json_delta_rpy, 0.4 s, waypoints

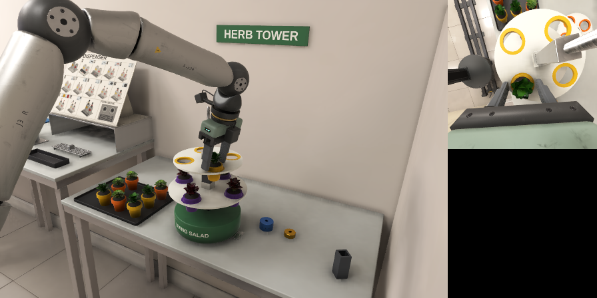R 591 -86 240, 3 22 -97, 99 -14 0, 58. Base. Camera -58 -470 560, 82 45 -35, 49 -87 2

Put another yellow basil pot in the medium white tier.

{"arm": {"position": {"x": -14.5, "y": 4.9, "z": 57.4}, "rotation": {"roll": -0.9, "pitch": -0.4, "yaw": 2.0}}, "base": {"forward": 0.0, "left": -0.2, "turn_left": 0.0}}
